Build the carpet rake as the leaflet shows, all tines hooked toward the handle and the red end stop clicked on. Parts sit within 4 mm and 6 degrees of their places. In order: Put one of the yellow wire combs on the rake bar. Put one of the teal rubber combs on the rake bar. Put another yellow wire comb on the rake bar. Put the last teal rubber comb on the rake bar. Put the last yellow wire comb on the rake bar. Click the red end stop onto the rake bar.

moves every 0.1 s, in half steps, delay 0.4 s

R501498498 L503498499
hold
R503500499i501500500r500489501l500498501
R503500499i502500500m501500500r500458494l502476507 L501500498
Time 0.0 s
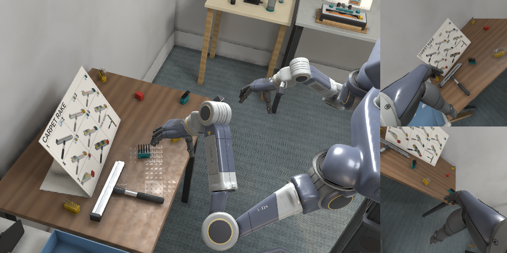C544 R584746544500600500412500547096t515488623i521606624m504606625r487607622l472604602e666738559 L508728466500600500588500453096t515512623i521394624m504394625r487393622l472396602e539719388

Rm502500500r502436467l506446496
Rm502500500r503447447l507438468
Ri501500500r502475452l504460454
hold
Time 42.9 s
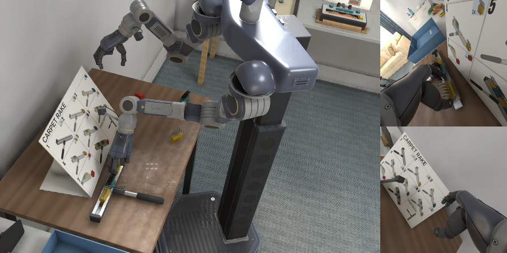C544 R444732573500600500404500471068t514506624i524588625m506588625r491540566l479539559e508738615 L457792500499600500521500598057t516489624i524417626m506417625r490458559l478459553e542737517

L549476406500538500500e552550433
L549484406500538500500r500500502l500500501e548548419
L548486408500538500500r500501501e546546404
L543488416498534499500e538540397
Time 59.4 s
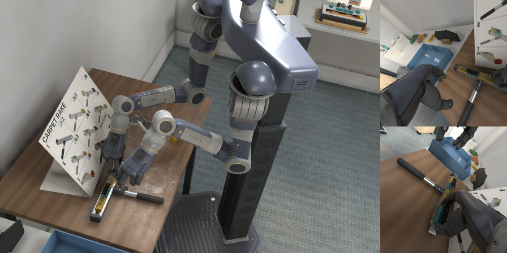C544 R457796501500600500478500402054t515513624i524582625m506582625r490543556l478542551e524754567 L475768462500600500570500571058t515490624i524417625m506417625r490460566l479461560e563754483

R532444458500468500500t500503500i500497500m500497500r500500501 L497496438499534502500
R544466454500462500500t500498501i500499500 L496498440499534502500
R556482461500462500500 L497498442500534500500
R577492483501466498500 L500498453500528500500
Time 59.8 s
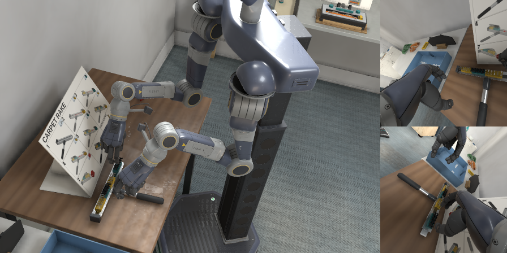C544 R458777499499600500482500402045t515519624i524578625m506579625r490541565l479539559e520754565 L475768451500600501584500554058t515490624i524417625m506417625r490460566l479461560e564754481

R595496508498474499500 L502496466500520500500
R601500534498486499500 L502496485500512500500
R594504556 L501498498
R590508568500502500500
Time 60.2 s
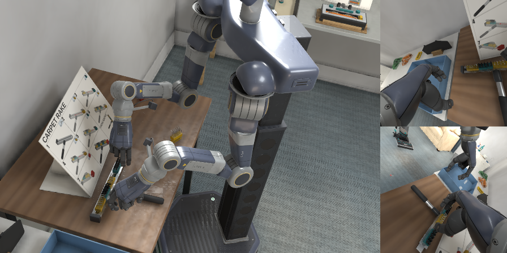C544 R471770490499600501513501401044t515517625i524576625m506577625r490540566l478539559e516752561 L474767436500600500596500530058t515490624i524417625m506417625r490460566l479461560e561755467

R585510572500506500500
R584510574501508498500
R584510574501510498500
R582510573500510500500e598456598
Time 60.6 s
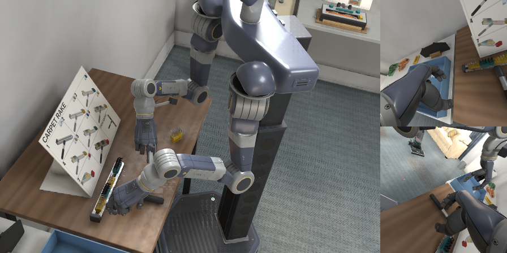C544 R490771498499600500518500402044t515517625i524577625m506577625r490540566l478539559e527755569 L474767434500600501597500524058t515490624i524417625m506417625r490460566l479461560e561754463

R580512576500506500500
R577514581
R572514583501496498500
R555516584501484498500e558412574
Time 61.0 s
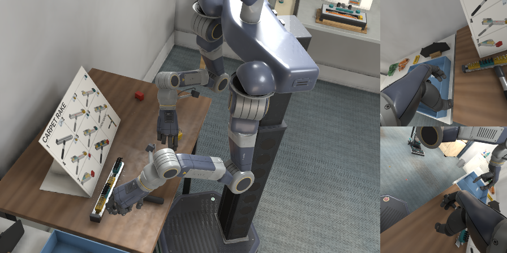C544 R508773514499600500512500401044t515517625i524577625m506577625r490540566l478539559e548752588 L474767434500600501597500524058t515490624i524417625m506417625r490460566l479461560e561754463

R533518581502472501500
R506518564502466501500
R482514545501462498500
R467512532501460498500
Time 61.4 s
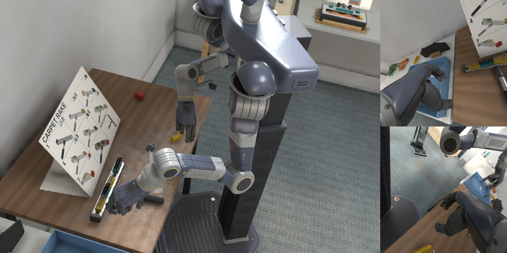C544 R524776531500600500513500401044t515517625i524577625m507577625r490540566l478539559e569735609 L474767434500600500597500524058t515490624i524417625m506417625r490460566l479461560e561755463

R462510524501462498500
R462508521502462501500
R464508521502464501500
R471508518500470500500
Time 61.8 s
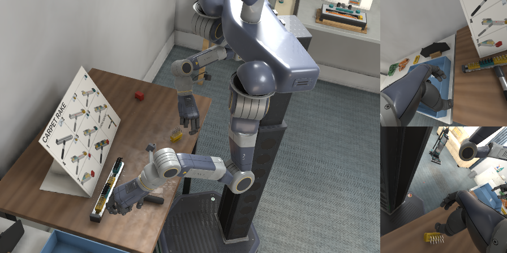C544 R523779544499600500538500408044t515517625i524577625m507577625r490540566l478539559e569728617 L474767434500600500597500524058t515490624i524417625m506417625r490460566l479461560e561754463

R480504514500478500500
R490502508502488501500
hold
R500500500
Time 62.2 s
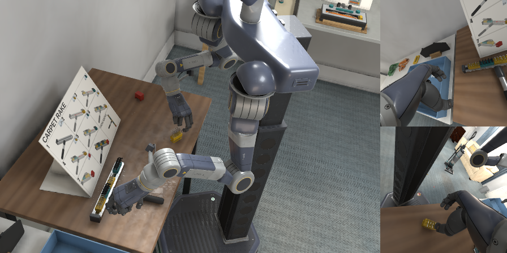C544 R515781548500600500562500421044t515517625i524577625m507577625r490540566l478539559e557739612 L474767434500600500597500524058t515490624i524417625m506417625r490460566l479461560e561754463

R502500501500498500500
hold
hold
hold
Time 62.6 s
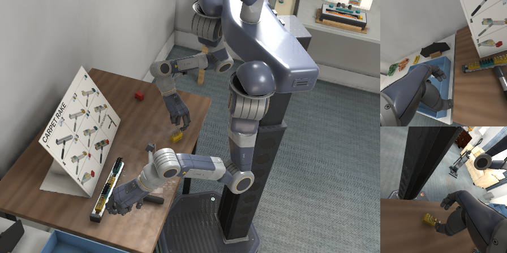C544 R513781550499600500568500427044t515517625i524577625m507577625r490540566l478539559e553742610 L474767434500600500597500524058t515490624i524417625m506417625r490460566l479461560e561754463

hold
hold
L502500504
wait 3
R496526502
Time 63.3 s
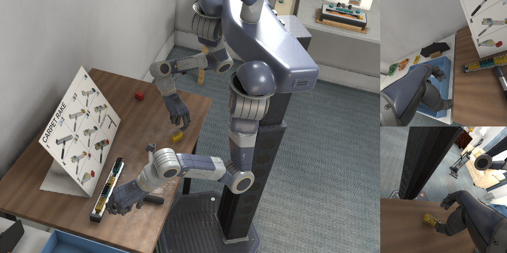C544 R512782550499600500569500427044t515517625i524577625m507577625r490540566l478539559e552742610 L474767434500600500597500524058t515490624i524417625m506417625r490460566l479461560e561754463

R491552504501500498500
R493562503
R500558500t500505500i500496500m500496500
R504550500t500513500i500488500m500488500
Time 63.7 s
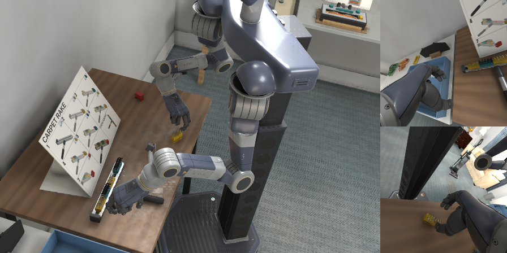C544 R512782550499600500569500427044t515517625i524577625m507577625r490540566l478539559e552742610 L474767435500600500597500524058t515490624i524417625m506417625r490460566l479461560e561755464

R505538499i500488500m500488500
R503522499t500512500i500488500m500488500
Rt500503499i500498500m500499500
Rt501507498i500497499m500498499r500500499l501500499
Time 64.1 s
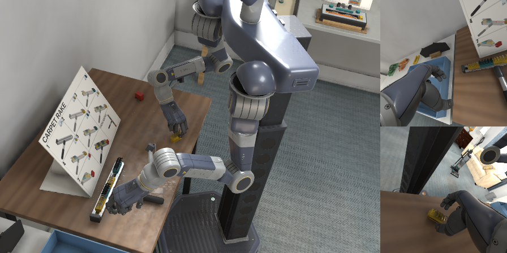C544 R511794550501600501569500427043t515518625i524576625m506576625r490540566l478539559e552742610 L474767435500600500597500524058t515490624i524417625m506417625r490460566l479461560e561755464

Rt501513496i499495498m499496498r500500497l501500497
Rt501514496i499494498m499494497
Ri499493498m499493497r500500497
Ri499492498m500493497r500500497l501500498
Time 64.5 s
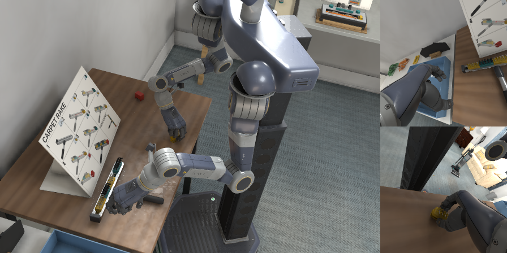C544 R511799550500600500569500427019t515529625i524564626m507564626r490540566l478539559e551742610 L474767435500600500597500524058t515490624i524417625m506417625r490460566l479461560e561755464

Rm500493498l501501498
R503494499t501513496r500500497l500501498 L500496496
R503466499i499493498r500500497l500500498 L494482475500504500500
R502434501 L488468451500508500500e494482405
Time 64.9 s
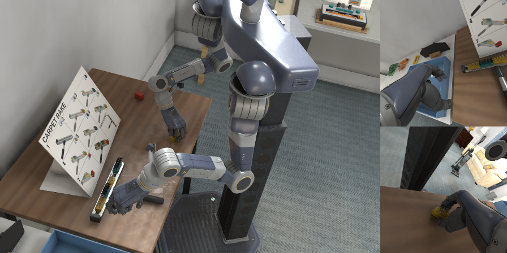C544 R511799550500600500569500427018t515532624i524564625m506564625r490540563l479539557e551742610 L474767435500600500597500524058t515490624i524417625m506417625r490460566l479461560e561755464

R502410501r499501497l500500498 L484456430500512500500
R503402499e486504501 L481452423502514501500
R503414499e471502513 L481454435501512503500
R502434501500498500500r500501499l500501499e466498517 L487464452499510502500
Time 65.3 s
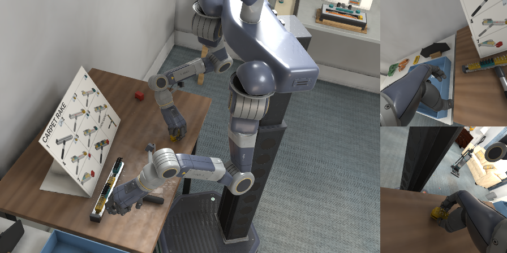C544 R512794550500600500569500427017t515531624i524564625m506564625r491540559l479540554e552742610 L472765431500600500597500522058t515490624i524417625m506417625r490460566l479461560e560753453

R502464504e477498512 L494480475
R503488502
Rr500502499l500501499
L503498502
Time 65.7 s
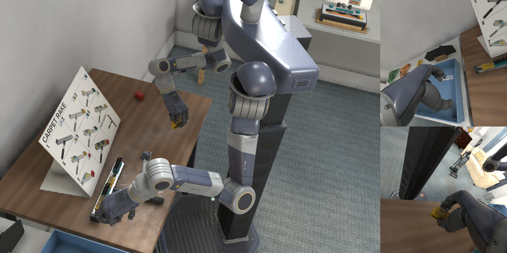C544 R512775550500600500569500427017t515531624i524564625m506564625r490541557l479540552e547742612 L468755416500600501599500514058t515490624i524417625m506417625r490460566l479461560e556745434

hold
hold
R500500500
R500502500
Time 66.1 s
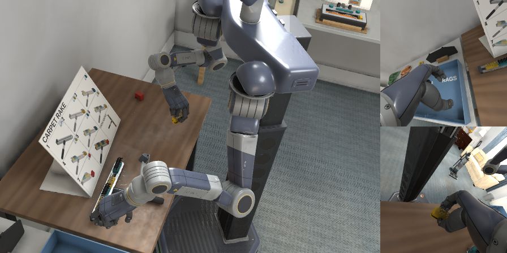C544 R512772550500600500569500428017t515531624i524564625m506564625r490542556l478541551e546742613 L467754414500600500599500512058t515490624i524417625m506417625r490460566l479461560e556744432

hold
hold
hold
R488504477496510500500e486502501
R473508451489522498500e480510490
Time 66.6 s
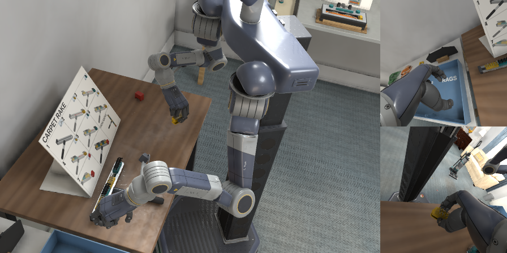C544 R511772550500600500569500428017t515531624i524564625m506564625r490543556l478542551e546742612 L468754414500600500599500512058t515490624i524417625m506417625r490460566l479461560e556744433

R465512435485528498500e486518473
R460512430485532498500
R462510431485534498500
R464506436482534499500
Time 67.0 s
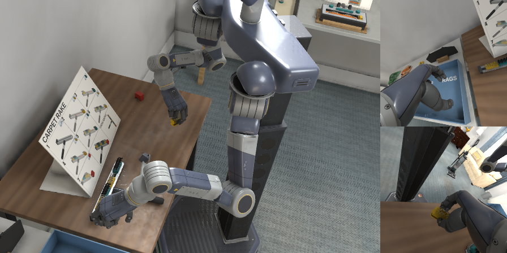C544 R510773546500600498565498424017t515531624i524564625m506564625r490543556l478542551e545742612 L468754414500600500599500512058t515490624i524417625m506417625r490460566l479461560e556744433

R466504445482534499500
R467504450483534497500
R469502454483534497500
R472500460482534499500
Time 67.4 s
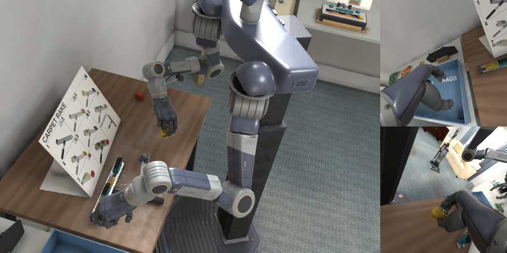C544 R501776530501599487545488412017t515531624i524564625m506564625r490543556l478542551e543747605 L467754414500600500599500512058t515490624i524417625m506417625r490460566l479461560e556744433

R476496467480532498500
R477494472481532496500
R478492478481532496500
R482490483480532498500
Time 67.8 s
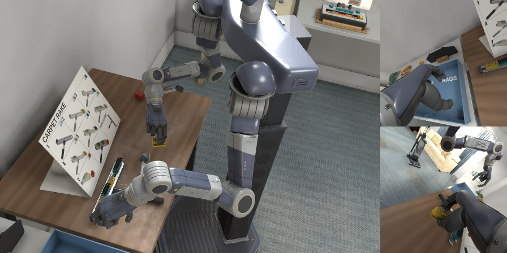C544 R493776519498597475521475405017t515531624i524564625m506564625r490543556l478542551e544748602 L468754414500600500599500512058t515490624i524417625m506417625r490460566l479461560e556744433

R484490488480530498500
R485486491478530498500
R485486494478530498500
R487486495479530499500
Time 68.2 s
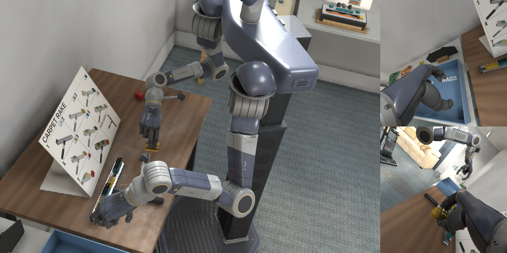C544 R488775512493592463497462407017t515531624i524564625m506564625r490543556l478542551e548747603 L468754414500600500599500512058t515490624i524417625m506417625r490460566l479461560e556744433

R487486495478528501500
R487488495480528502500
R487488495482530503500
R487488495482532503500
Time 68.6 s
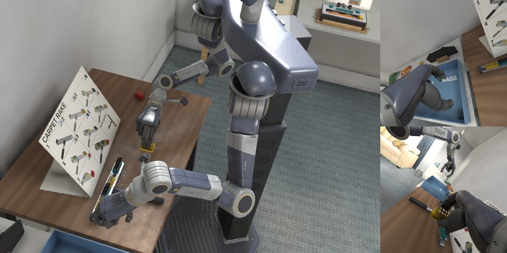C544 R484772510485586451476449418017t515531624i524564625m506564625r490543556l478542551e553744606 L468754414500600500599500512058t515490624i524417625m506417625r490460566l479461560e556744433

R484490495485534502500
R483492497489536503500
R483492497495536501500e508502491
R484494500498536499500e488506500
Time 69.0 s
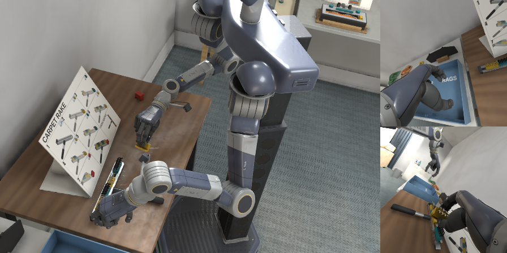C544 R480769507470577443459436435017t515531624i524564625m506564625r490543556l478542551e559740609 L468754414500600500599500512058t515490624i524417625m506417625r490460566l479461560e556744433

R483496501500536496500e479510499
R481500505504536493500
R483502506509534489500
R483504509511532486500
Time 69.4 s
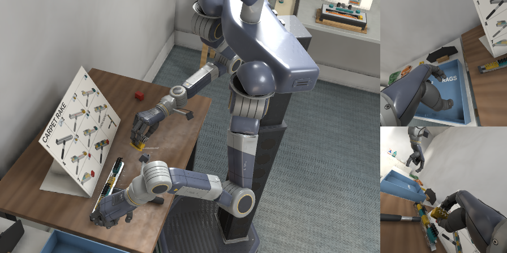C544 R476768507457574448445433450017t515531624i524563625m506564625r490543556l478542551e561740607 L468754414500600500599500512058t515490624i524417625m506417625r490460566l479461560e556744433

R484504511511530481500
R484506511512530479500
R484508511513528478500
R483508513512526477500
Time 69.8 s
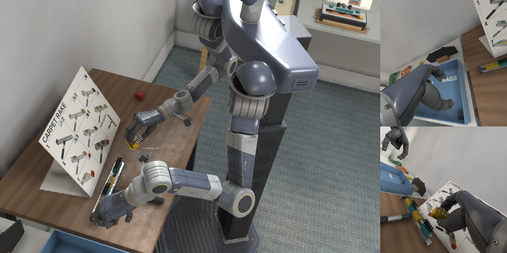C544 R471768508451580466428440465017t515531624i524563625m506564625r490543556l478542551e555744603 L468754414500600500599500512058t515490624i524417625m506417625r490460566l479461560e556744433

R483508513510526476500
R485508514508528475500
R484508516508528475500
R483508513506526474500
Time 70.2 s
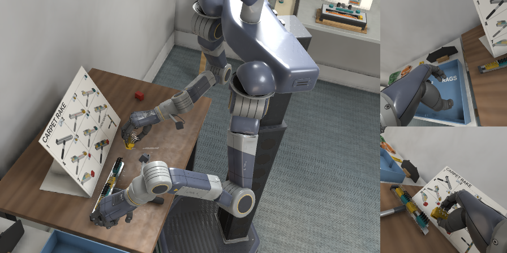C544 R468770511458589481414454476017t515531624i524563625m506564625r490543556l478542551e551748597 L468754414500600500599500512058t515490624i524417625m506417625r490460566l479461560e556744433

R482510515506526474500t500512496
R482510515504528474500
R482510515501528475500
R482510515501526475500
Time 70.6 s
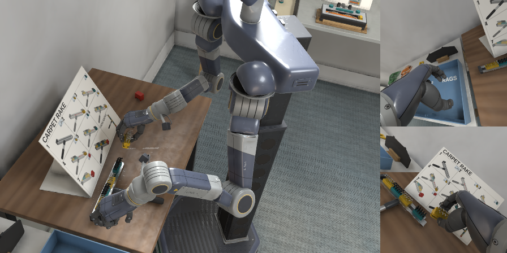C544 R465773514473596494404473492017t515531624i524564625m506564625r490543556l478542551e543753587 L468754414500600500599500512058t515490624i524417625m506417625r490460566l479461560e556744433

R487522513500520481500
R492532509500512488500
R499524506
R501508503
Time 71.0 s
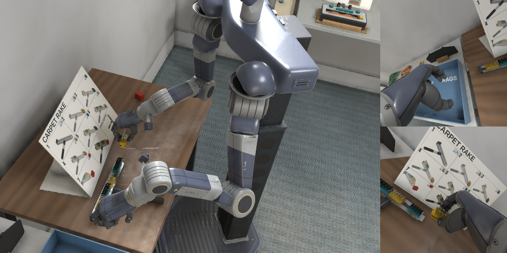C544 R461775517492600499401492512017t514531624i524563625m506564625r490543556l478542551e534755577 L468754414500600500599500512058t515490624i524417625m506417625r490460566l479461560e556744433

R501500503500500500500
hold
hold
R502500501
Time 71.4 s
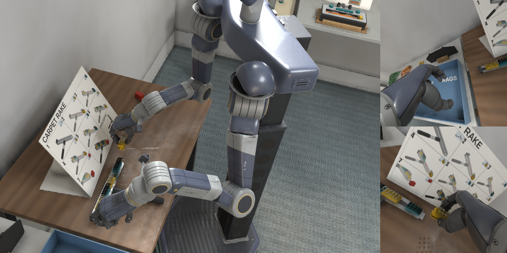C544 R460781518500600500402500519017t514531624i524563625m506564625r490543556l478542551e530755574 L468754414500600500599500512058t515490624i524417625m506417625r490460566l479461560e556744433

R502504501
R503530499500502500500
R503556499500504500500
R503568499t502512497i499493498m500493497
R503562499499502502500
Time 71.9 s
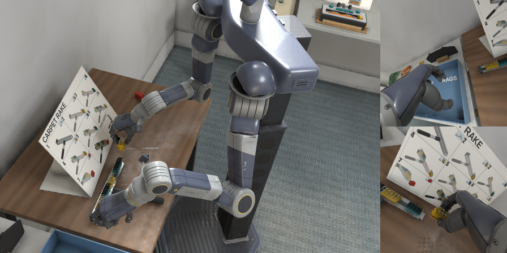C544 R460781518500600500402500519017t514531624i524563625m506564625r490543556l478542551e530755574 L468754414500600500599500512058t515490624i524417625m506417625r490460566l479461560e556744433

R500542493
R498522485
R497508477
R496500472
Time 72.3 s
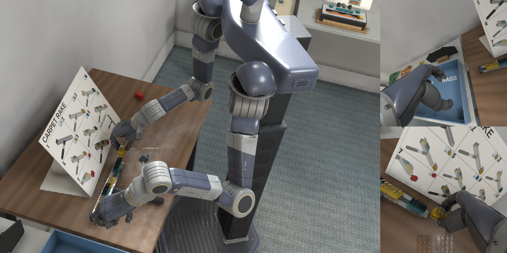C544 R460791518500600500402500521017t514531624i524563625m506564625r490543556l478542551e532755575 L468754414500600500599500512058t515490624i524417625m506417625r490460566l479461560e556744433

R493498465
R492498458
R493498456
R493498461
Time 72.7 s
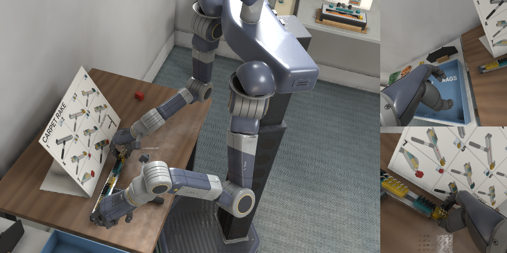C544 R459797514500600500402500522017t515531624i523563625m507563625r490543556l478542551e530755574 L468754414500600500599500512058t515490624i524417625m506417625r490460566l479461560e556744433

R495498476
hold
hold
hold
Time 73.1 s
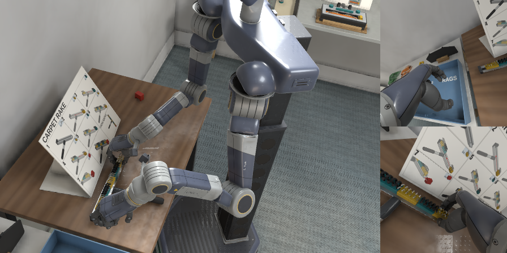C544 R458797506500600500402500522018t515531624i523563625m507563625r490543556l478542551e524754568 L468754414500600500599500512058t515490624i524417625m506417625r490460566l479461560e556744433

hold
hold
R502498504
hold
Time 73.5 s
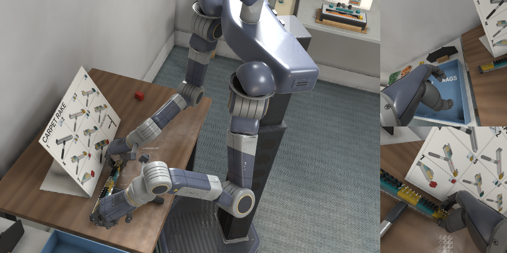C544 R457797502500600500402500522018t515530624i523563625m507563625r490543556l478542551e522754566 L468754414500600500599500512058t515490624i524417625m506417625r490460566l479461560e556744433

hold
hold
R501500503t501507499i499496499m500497499
Rt500501500i500499500m500499500
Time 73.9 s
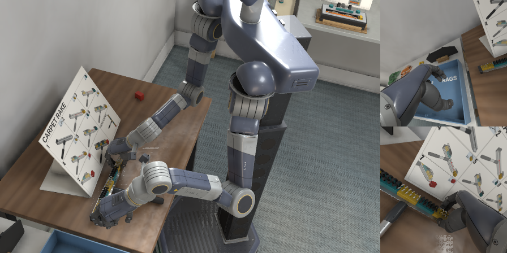C544 R457797502500600500402500522018t515531624i523563625m507563625r490543556l478542551e522754566 L468754414500600500599500512058t515490624i524417625m506417625r490460566l479461560e556744433

Rt500499500i500502500m500502500
Rt500498500i500503500m500503500
Rt500496500i500504500m500504500
Rt500493500i500507500m500507500r500499502l500499501
Rr500496504l501498505
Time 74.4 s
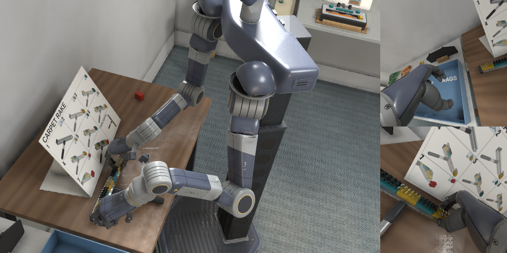C544 R457797503500600500402500522019t515530625i523563625m507563625r490543556l478542551e522754566 L468754414500600500599500512058t515490624i524417625m506417625r490460566l479461560e556744433

Rr500499505l500499504
Ri500502500r500499503l501498504
Rr500501505l501499504
R501482503t500496500i500504500m500503500l501499504
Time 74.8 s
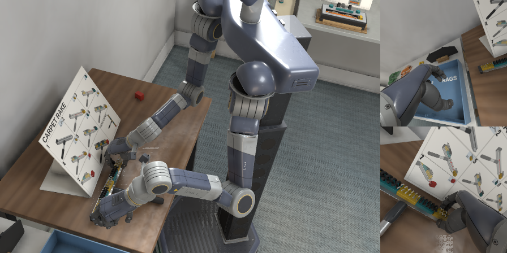C544 R457797503500600500402500522030t515524625i523569625m507569625r490543557l478541551e522754566 L468754414500600500599500512058t515490624i524417625m506417625r490460566l479461560e556744433

R501452503i500503500
R501424505t500492500i500507500m500508500r500500502 Lt500495500i500506500m500505500
R503408514t500493500i500507500m500507500l500500501
R505414535500504500500r500499501 Lm500505500
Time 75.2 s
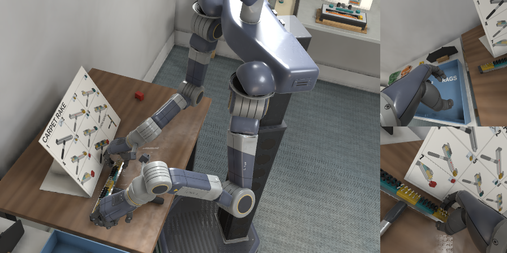C544 R457797503500600500402500522035t515522625i523572625m507572625r490541562l479539557e522754566 L468754414500600500599500512058t515490624i524417625m506417625r490460566l479461560e556744433

R507440567500508500500 Lt500496500i500505500m500505500
R510470592501510498500r500499501 Lt500496500i500504500m500505500
R513492603501512498500 Lt500496500i500504500m500505500
R512504605500514500500 Lt500496500i500504500m500505500
